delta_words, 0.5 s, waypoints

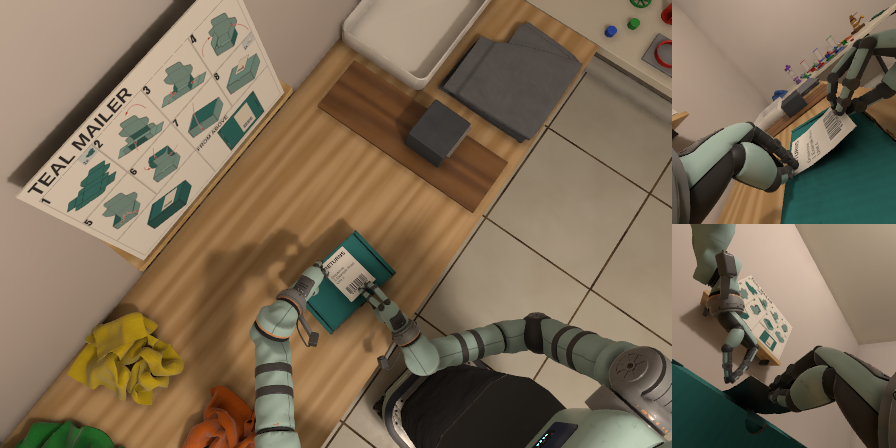R 70 1088 88, -63 35 69, -11 -92 37, 0, tips 14 34 105, 20 40 105, 3 44 104. L -26 1094 121, 24 94 24, -41 32 -85, 0, tips 10 -38 102, 19 -41 105, 2 -43 106. Base. Camera 1197, 0 98 22, 100 0 0

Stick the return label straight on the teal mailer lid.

R right 3 down 6 near 1 tipleft 1 open 1t503517493i496489495m501496498 L right 34 down 5 away 33 tipaway 0t501500501i499502500m501501499 B500500500
